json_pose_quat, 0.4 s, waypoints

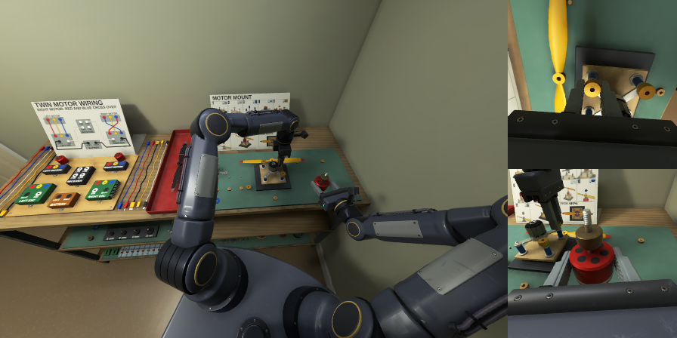R 504 -100 132, 78 57 -26, 59 -81 0, 57. L 596 92 102, 0 0 -100, -91 -41 0, 23. Base. Head 20 52. Camera 45 25 716, 58 21 -79, 35 -94 0
{"right": {"position": [0.504, -0.100, 0.132], "rotation": [0.189, -0.755, -0.245, -0.578], "gripper": 0.057}, "left": {"position": [0.596, 0.092, 0.102], "rotation": [0.002, 0.840, -0.542, 0.000], "gripper": 0.023}, "base": [0.000, 0.000, 0.000], "head": [0.352, 0.901]}

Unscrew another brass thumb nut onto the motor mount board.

{"right": {"rotation": [0.188, -0.754, -0.245, -0.579], "gripper": 0.047}, "left": {"position": [0.596, 0.093, 0.102], "rotation": [0.000, 0.996, -0.094, 0.000], "gripper": 0.000}, "base": [0.000, 0.000, -0.001], "head": [0.336, 0.898]}
